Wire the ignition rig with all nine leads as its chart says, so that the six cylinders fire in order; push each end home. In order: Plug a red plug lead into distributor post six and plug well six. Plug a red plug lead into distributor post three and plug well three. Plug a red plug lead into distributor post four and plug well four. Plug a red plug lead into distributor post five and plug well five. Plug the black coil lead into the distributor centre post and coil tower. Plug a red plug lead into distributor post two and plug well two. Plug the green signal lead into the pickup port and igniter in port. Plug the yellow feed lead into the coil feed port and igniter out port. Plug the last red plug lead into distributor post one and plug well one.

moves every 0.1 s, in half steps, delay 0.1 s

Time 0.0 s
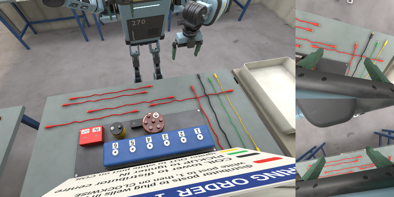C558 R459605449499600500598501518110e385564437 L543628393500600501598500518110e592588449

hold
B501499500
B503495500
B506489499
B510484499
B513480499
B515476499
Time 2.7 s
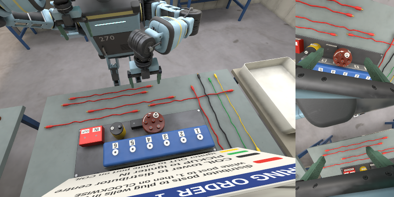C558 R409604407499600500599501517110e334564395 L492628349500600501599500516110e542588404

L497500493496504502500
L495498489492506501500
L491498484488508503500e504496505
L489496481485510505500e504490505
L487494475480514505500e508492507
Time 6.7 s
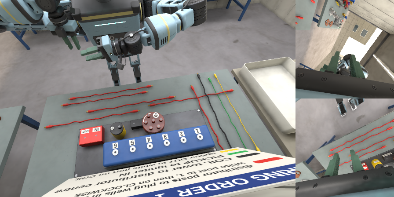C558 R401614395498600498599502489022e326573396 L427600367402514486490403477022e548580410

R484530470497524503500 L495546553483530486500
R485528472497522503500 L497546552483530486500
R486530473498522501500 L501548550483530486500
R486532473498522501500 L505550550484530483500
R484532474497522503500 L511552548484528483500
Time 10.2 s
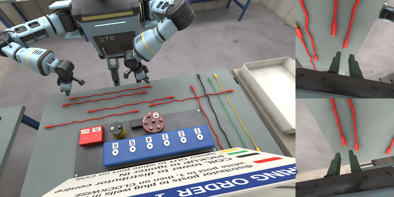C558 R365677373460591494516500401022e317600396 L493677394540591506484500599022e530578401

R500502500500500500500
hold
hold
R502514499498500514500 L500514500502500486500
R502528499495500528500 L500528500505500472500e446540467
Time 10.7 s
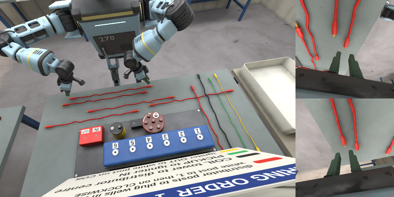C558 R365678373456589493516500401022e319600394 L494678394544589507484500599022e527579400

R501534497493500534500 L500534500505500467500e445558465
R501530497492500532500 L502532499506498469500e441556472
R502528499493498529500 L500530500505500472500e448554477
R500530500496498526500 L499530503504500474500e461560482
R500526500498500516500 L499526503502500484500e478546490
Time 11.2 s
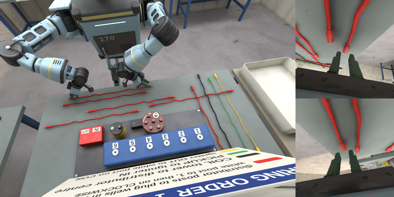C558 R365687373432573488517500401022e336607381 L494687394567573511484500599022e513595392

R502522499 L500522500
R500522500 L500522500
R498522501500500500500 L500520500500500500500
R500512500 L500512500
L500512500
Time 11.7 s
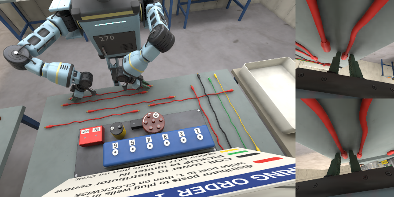C558 R365691373430571488517499401022e339610380 L494691394570570512484500599022e511600392

hold
hold
R497504499 L500508500
R497500499 L500506500
R496502500
R497504499 L500504500
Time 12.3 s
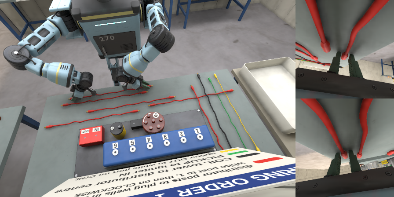C558 R365691373430571488517500401022e339610380 L494691394570570512484500599022e511600392

R497504499
hold
R497504499500500500477 L500504500501500502478
hold
L499504498498500501500
L501504497
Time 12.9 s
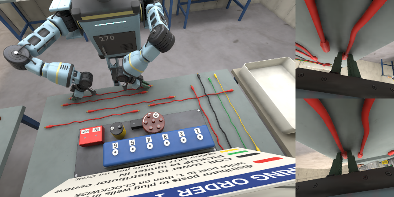C558 R365691373430571488517500401014e339610380 L494691394570571512484500599014e511600392

hold
hold
R503472497501500487500 L496472495498500514500
R510442498504500474500 L492442493494500527500
R517430499503502468500 L492432493494500531500
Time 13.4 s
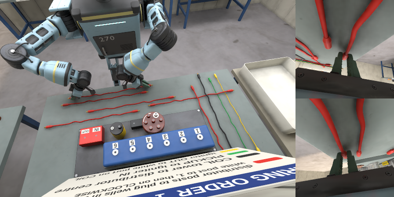C558 R366685372437577489517499401014e333605383 L493684393562577510484501599014e517593393

R517442499505502467500 L494444496495500533500
R519450494506504464500 L495452489494498536500
R520458491506506464500 L496458486494498536500
R520460491506506464500 L498460486494500536500
R522460490505506463500 L498460486494500536500e573482546
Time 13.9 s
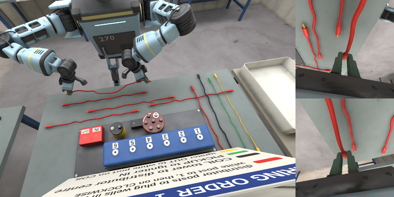C558 R371672371465594495512499401014e319599394 L492671390534594505483501599014e539583403

R527462488503506463500 L500464480494498536500e570488548
R535466480503506463500 L500470476494498536500
R544474471503508463500 L504474465494498536500
R552478464501510464500 L508480455494498536500
R556482459500510465500e503496497 L510484449494498536500
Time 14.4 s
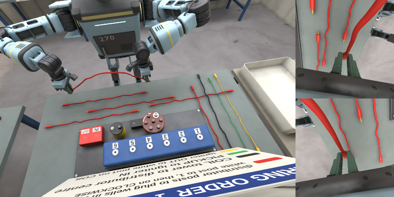C558 R382663364499600499504499400014e314598400 L492663382500600500481500598014e556584416

R559484456499510463500 L512484449493498534500
R561482455499512463500 L512484449493496534500
R561482455500514465500 L512484449491496535500
R566482451499516468500 L511484447491496533500
R570484447496518471500 L510484445491494533500
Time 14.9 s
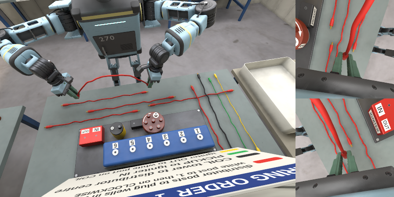C558 R399658352531595496491499400014e317599396 L495658367469595492478501598014e567592424

R576484440494524476500 L511486442492490530500e511520510
R582484433494530481500e547494459 L512486440491488528500
R582484428493532484500e554488458 L510486439492488526500
R580484425491532484500 L512488438492490521500
R578484419491532484500 L511488436495492518500
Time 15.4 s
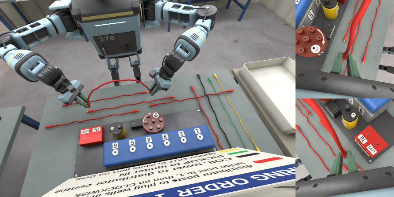C558 R420654333545587480465496407014e331598385 L498654351447583481468501595014e568598425

R574486416491534484500 L512490433496492515500
R571486413491534484500 L511490432495492513500
R569486414491534484500 L511488432494494511500
R566486413491534484500 L511490432494494511500
R565484410491534484500 L512490433496494511500
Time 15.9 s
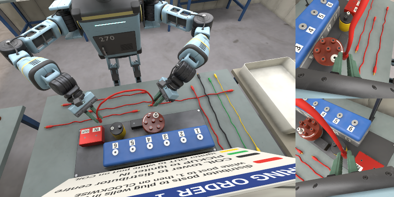C558 R440650309547578459437497422014e350600375 L502651332439575474462501593014e562604417

R562484409491532484500e589502478 L512490433496494511500
R556486416492530486500 L511490436495496509500
R534490448494520492500 L507494462498498505500
R510498482
hold
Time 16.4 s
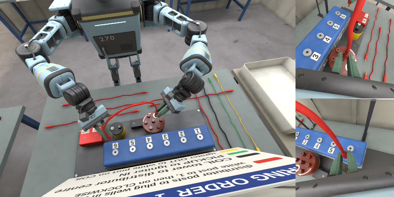C558 R452648292544571445422500437014e367601371 L504649319435570471459500591014e555607410

hold
hold
hold
R501502497 L501500497
hold
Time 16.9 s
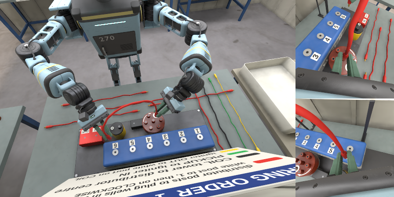C558 R451648292544571445422500437014e367601371 L504649319435570471459500591014e555607410

hold
L500502500
hold
hold
hold
R501510478 L491508480501500497500
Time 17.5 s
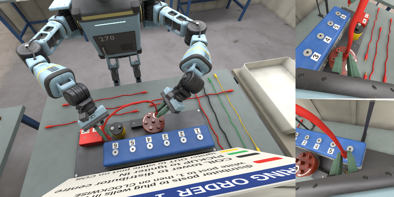C558 R452648292544571445422500437014e368601371 L504649319435570471459500591014e555607410

R505520456 L482518460502500495500
R514528452 L470524457502500495500
R517526460 L467526466
R515528476 L478526481
R508526490 L490524493
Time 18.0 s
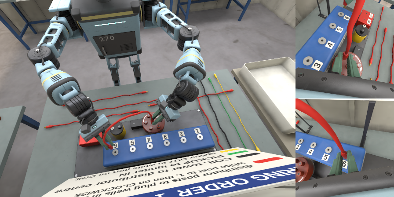C558 R454654282544571445422500437014e380608371 L497655311437572472460500591014e542610402

R503516497 L497516497
R499506498
hold
hold
L501500502
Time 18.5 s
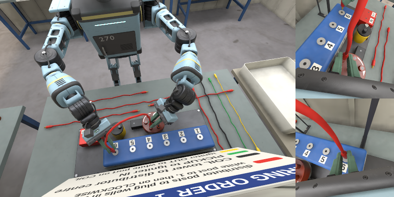C558 R455657281544571445422500437014e381609371 L497658310437572472459500591014e542611401

hold
hold
hold
R499498503
hold
R500500500
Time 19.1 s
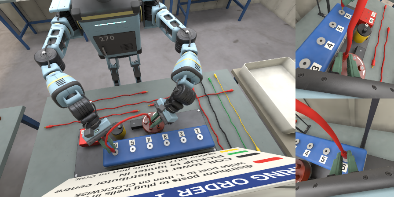C558 R455657282544571445422500437014e381609371 L497658310437572472459500591014e542611402

hold
R500504500 L500502500
R501508497 L498508501
R501514497 L498514501
R502518499 L499516498502500499500
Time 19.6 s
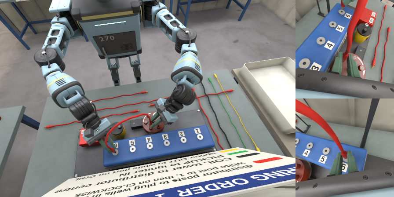C558 R455658281544571445422500437014e382610371 L497659310437572472459500591014e542612402

R500520500 L499520498501500497500
R499526498501500502500 L498526501501500497500
R499530498503500503500 L500532500503500497500
R499534498503500503500 L500538500503500497500
R499536498504500505500 L500540500
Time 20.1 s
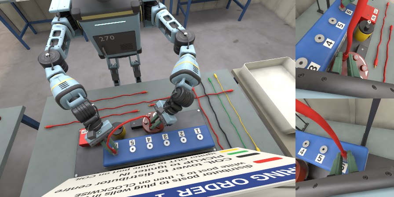C558 R455662281544571445422500437014e384613371 L497663310438573472459501591014e540614401

L500534500505500496500
hold
hold
R497514499503500501500 L500518500503502497500
R497504499502500499500 L500504500502502499500
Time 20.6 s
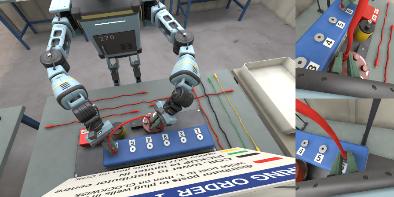C558 R455663281544571445422499437014e384613371 L497663310438572471459501591014e540614401

R497500499502500499500 L500500500
R497498499 L500498500502500499500
hold
hold
hold
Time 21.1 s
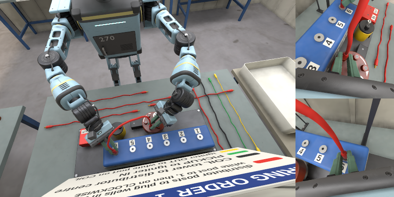C558 R455663281545571445423500437014e382613371 L497663310437572472459500591014e541614401

R497498499500502500510 L500498500500500500510
R497498499500502500508 L501498502500500500508
hold
hold
R498502505 L503500501
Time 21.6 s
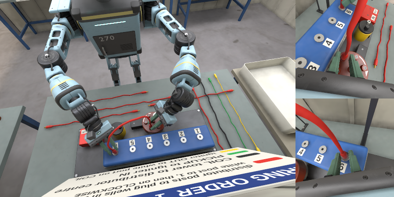C558 R455663281544571445422500437022e382613371 L497663310437573472459500591024e541614401

R480494524500496504500 L521492513501500497500e519484509
R460486542501494508500 L537486525503502492500
R446488555506490513500 L535486535504502485500
R443500559508486518500 L521496537506504480500
R438506558511482524500e434472510 L512500536508506474500
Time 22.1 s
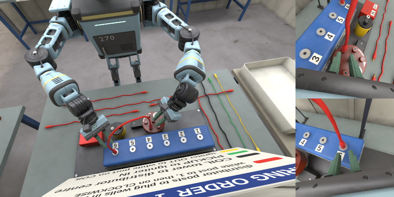C558 R446661291542575449426496433022e365607371 L503660316443578474460501592022e548608406

R434512558512478527500e443472510 L504504538509506472500
R430514560510478528500 L499506542509506472500
R429514562510478528500 L496508546509506472500
R427516561512478527500 L493510547509506472500
R424518560513476529500 L489512549509506472500
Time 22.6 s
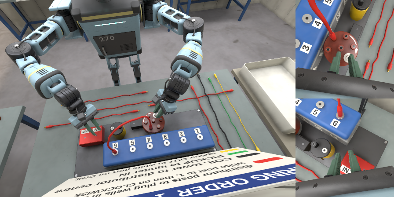C558 R427663308530588464443486419022e350601375 L504662327464592484466504594022e550598407

R422518561511476530500 L487514550509506472500
R421520564511478530500 L486516552507506473500e491466500
R419520563511478530500 L483516556508506474500e485464496
R417520564512478527500 L480516557508504474500e485472496
R416520562512478527500 L479518560510504474500e481478493
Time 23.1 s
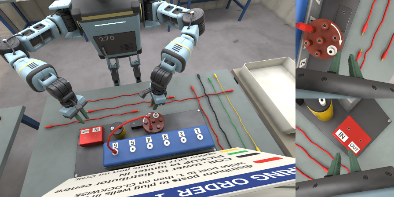C558 R406668325511597478466482408022e337597381 L500666342488599492472504596022e548590407

R416520562511478530500 L479518560510506474500e475478489
R416518562511478530500e463488525 L478518563508506474500e469478485
R416520562510480528500e462488528 L477520565508504474500
R417518559510480528500 L475518566508506474500
R418518561513478529500 L476520568508506474500
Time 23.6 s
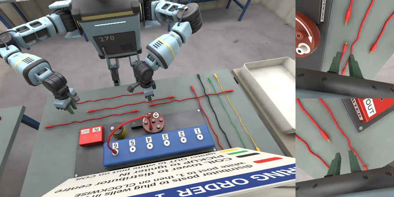C558 R383673342488598487489486402022e326595389 L494671359513599500478503597022e539584403

R417516559511478530500 L476520568508504474500
R418514557510480528500 L474518569509504476500
R419514558510480528500 L475518571509506476500
R425512553510480526500e467518530 L477518565507506477500
R455508531507488516500e478518519 L486512541504502485500e459498488
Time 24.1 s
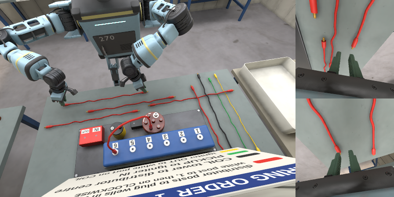C558 R360677358464593492512497401022e316598398 L487676379536593505484501599022e526583398

R485502511 L495504513502500495500
R502498499
R502502499501500502500
R500504500499500503500 L500502500502500499500
R498516501498500514500 L500512500503500488500
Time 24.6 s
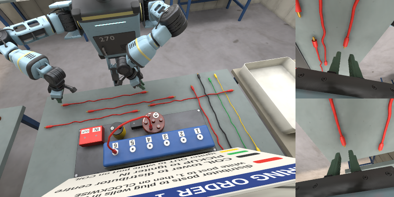C558 R357678361460591493516500401022e315599398 L486677382541591506484500599022e523583397

R498528501496498526500 L500528500504500474500
R500532500495498533500 L501534497506500469500
R500532500495500533500 L500532496506500469500
R501532502496500530500 L499530498505500472500
R501530502496500526500 L500528500504500474500e451548489
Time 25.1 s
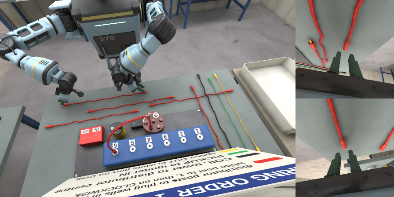C558 R356685361438578489517500401022e328603386 L486684381561578511484499599022e506592392

R500524500497500517500 L499524498503500483500e477546493
R500520500 L500522500501500493500e494536496
R501520502499500503500 L501520502
R500518500 L500516500
R500512500 L500512500500500500500
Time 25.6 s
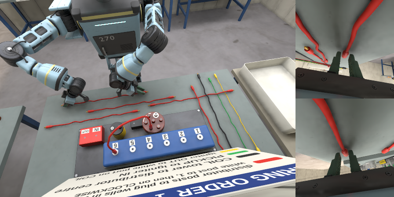C558 R356691362430570488517500401022e334607382 L486690381569571512484499599022e503601391

hold
R500506500501498497478 L499504498500500500478
hold
R499506498499500498500
hold
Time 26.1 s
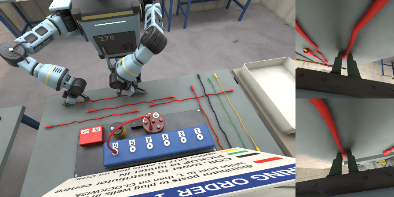C558 R356692363430570488517501402014e334607382 L486691382570570512484500599014e502601391

hold
hold
R507474492500500485500 L496472495498500514500
R515444493501502469500 L491442495494500527500
R517430499503504463500 L490430493492498532500
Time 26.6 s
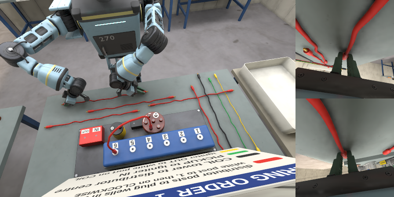C558 R357688361435575488517500401014e328603386 L485687381565575511484500599014e509595392

R519442503504506465500 L494442496493498534500
R521450497504510465500 L497450493494498536500
R522458495503512463500e462480537 L500458489494496536500
R522460495503510463500 L499460487494496536500
R524458496503510463500 L498460490494496536500
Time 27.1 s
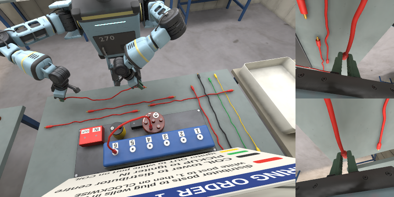C558 R363673361463593495508498400014e316597397 L484672379537593507481500598014e529584399

R529462491501512464500 L501464487493496534500
R534470489501514464500 L505472482493496534500
R545478482500516465500 L509478476492494532500e565504537
R553482476496518467500 L513482470491492533500e558506537
R558486474494520468500 L513488466491492533500
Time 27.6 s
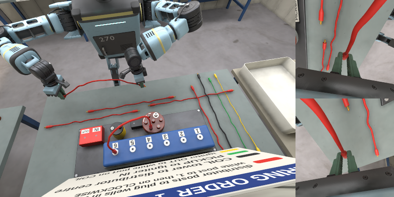C558 R373665357496600498494498400014e312597402 L485664374505600501477501597014e548584409

R560488473494520468500 L515490465492492530500
R560488473496520467500 L517492464492492530500
R560486473496520467500 L517488464490492531500
R561486470494522468500 L515486465492492530500
R556488473496520471500 L514486467492492530500
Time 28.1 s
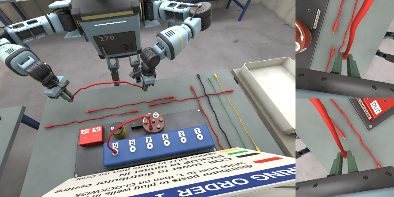C558 R389661349525596491474498404014e314599400 L489661364476597492469501595014e560591417

R534492483496512482500 L511494480
R511498495 L504498494498498505500
R500498500499500498500
L498500501
hold
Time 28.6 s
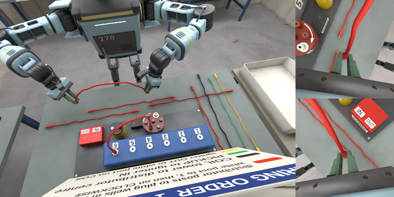C558 R395660346535593487466499406014e314599399 L491659361466593488466500594014e563593420

hold
B501502500
B503506500
B505512500
B508519500
B511524500
